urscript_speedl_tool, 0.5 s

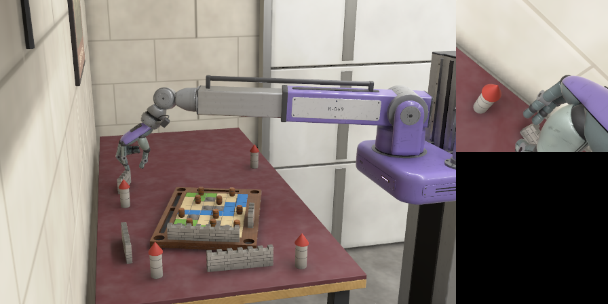R -295 567 1582, 1 100 0, -97 1 -23, 29, tips 15 26 122, 24 69 123, 6 70 123, -8 32 79, -18 32 70. Base. Camera 672, 0 32 95, 100 1 0

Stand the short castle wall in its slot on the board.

speedl(in_tool([-0.130, 0.054, 0.032, -0.02, 0.01, 0.55]), a=5)
rq_move(176)
set_thumb([0.000, 0.000, 0.000])
set_index([0.000, 0.000, 0.000])
set_middle([0.000, 0.000, 0.000])
set_ring([0.000, 0.000, 0.000])
set_little([0.000, 0.000, 0.000])
set_base([0.000, 0.000, 0.000])
